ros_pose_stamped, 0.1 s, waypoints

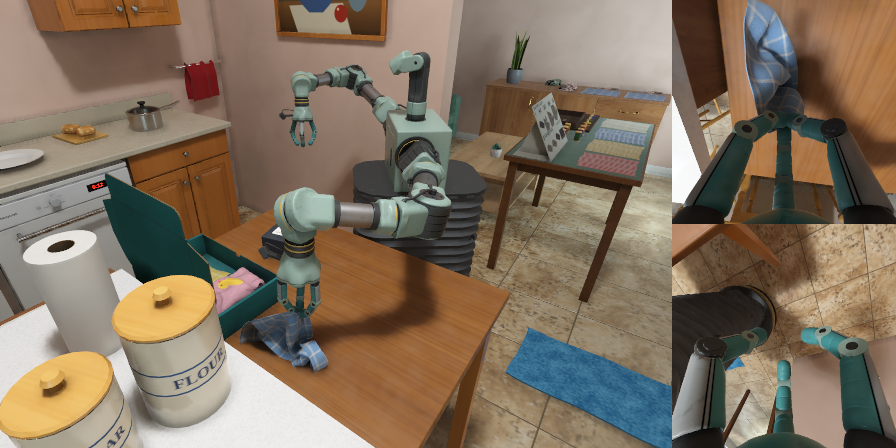R 428 -309 183, 0 18 -98, 0 -98 -18, 45, tips 0 -31 147, 26 16 147, -26 15 147. L 378 670 131, 6 3 -100, -2 -100 -3, 0, tips 0 9 145, 5 1 146, -9 -5 147. Base. Camera 296 1314 710, 0 -87 -50, -100 1 -1
right_pose: {position: {x: 0.4282, y: -0.3090, z: 0.1832}, orientation: {x: -0.996, y: 0.001, z: -0.001, w: 0.089}}
right_gripper: {position: 0.0451}
right_thumb: {thumb_x: 0.0000, thumb_y: -0.0307, thumb_z: 0.1466}
right_index: {index_x: 0.0264, index_y: 0.0155, index_z: 0.1467}
right_middle: {middle_x: -0.0262, middle_y: 0.0151, middle_z: 0.1465}
left_pose: {position: {x: 0.3782, y: 0.6701, z: 0.1309}, orientation: {x: -0.999, y: 0.010, z: -0.031, w: 0.015}}
left_gripper: {position: 0.0003}
left_thumb: {thumb_x: 0.0000, thumb_y: 0.0094, thumb_z: 0.1453}
left_index: {index_x: 0.0049, index_y: 0.0013, index_z: 0.1458}
left_middle: {middle_x: -0.0087, middle_y: -0.0049, middle_z: 0.1467}
base: {forward: 0.0000, left: 0.0000, turn_left: 0.000}

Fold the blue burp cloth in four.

right_pose: {position: {x: 0.4278, y: -0.3093, z: 0.1833}, orientation: {x: -0.996, y: -0.002, z: -0.002, w: 0.090}}
right_gripper: {position: 0.0452}
right_thumb: {thumb_x: 0.0000, thumb_y: -0.0305, thumb_z: 0.1465}
right_index: {index_x: 0.0270, index_y: 0.0151, index_z: 0.1468}
right_middle: {middle_x: -0.0262, middle_y: 0.0150, middle_z: 0.1466}
left_pose: {position: {x: 0.3202, y: 0.6194, z: 0.1494}, orientation: {x: -0.993, y: -0.103, z: -0.064, w: -0.009}}
left_gripper: {position: 0.0390}
left_thumb: {thumb_x: 0.0000, thumb_y: -0.0173, thumb_z: 0.1261}
left_index: {index_x: -0.0293, index_y: 0.0169, index_z: 0.1120}
left_middle: {middle_x: 0.0273, middle_y: 0.0160, middle_z: 0.1124}
base: {forward: 0.0004, left: -0.0003, turn_left: -0.001}
